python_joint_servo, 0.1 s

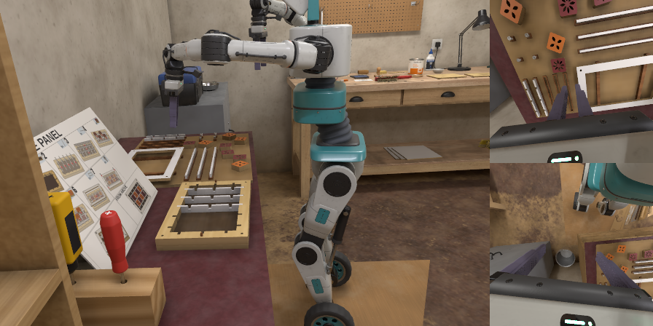R joints 135 54 -100 124 -54 98 -110, 310 -208 281, 0 0 -100, 0 100 0, 128. L joints 99 32 -100 80 92 -82 61, 574 192 117, 13 4 -99, -24 97 0, 20. Torso joints 386. Base. Camera -19 1447 450, 23 -91 -35, -97 -23 -5
right.servo_j([2.359, 0.940, -1.751, 2.159, -0.934, 1.703, -1.922])
right.gripper.move(0.128)
left.servo_j([1.731, 0.554, -1.752, 1.391, 1.601, -1.438, 1.071])
left.gripper.move(0.020)
torso.move(0.386)
base.move(0.000, 0.000, 0.000)

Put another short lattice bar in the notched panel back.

right.servo_j([2.359, 0.941, -1.751, 2.159, -0.934, 1.703, -1.923])
left.servo_j([1.701, 0.371, -1.728, 1.170, 1.605, -1.452, 1.044])
